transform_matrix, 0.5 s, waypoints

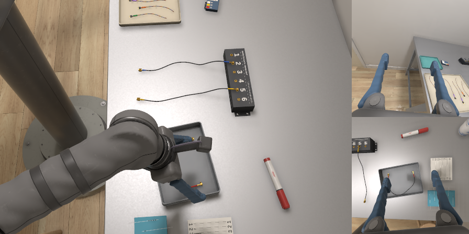R 591 -320 135, 40 15 -90, 36 -93 0, 121. L 314 607 195, 93 6 -36, 9 -99 8, 124. Camera 596 -557 896, -7 42 -90, 99 16 0
right matrix: 0.843 0.360 0.400 0.591 0.327 -0.933 0.152 -0.320 0.428 0.003 -0.904 0.135; gripper: 0.121
left matrix: 0.352 0.094 0.931 0.314 0.107 -0.992 0.059 0.607 0.930 0.079 -0.359 0.195; gripper: 0.124

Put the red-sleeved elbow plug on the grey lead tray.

right matrix: 0.842 0.371 0.392 0.570 0.335 -0.929 0.159 -0.328 0.423 -0.002 -0.906 0.163
left matrix: 0.352 0.094 0.931 0.314 0.108 -0.992 0.060 0.607 0.930 0.079 -0.360 0.195
